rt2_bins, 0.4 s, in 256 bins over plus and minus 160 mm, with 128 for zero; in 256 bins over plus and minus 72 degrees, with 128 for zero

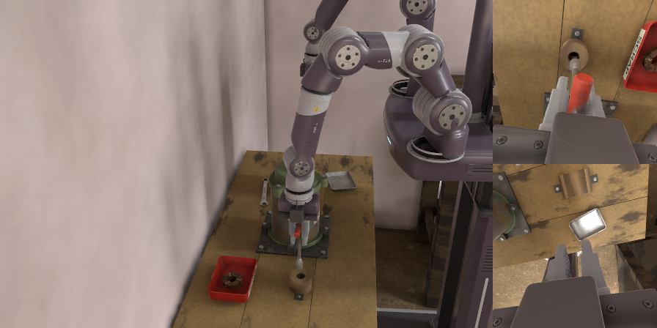R 347 -262 1073, 0 0 -100, -13 -99 0, 18. L 382 261 906, -1 -1 -100, 99 -12 -1, 19. Base. Camera 355 1351 1728, 12 -87 -48, -99 -11 -5

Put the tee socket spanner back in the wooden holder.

0 128 128 128 128 128 128 205 126 130 124 128 128 130 255 128 128 128
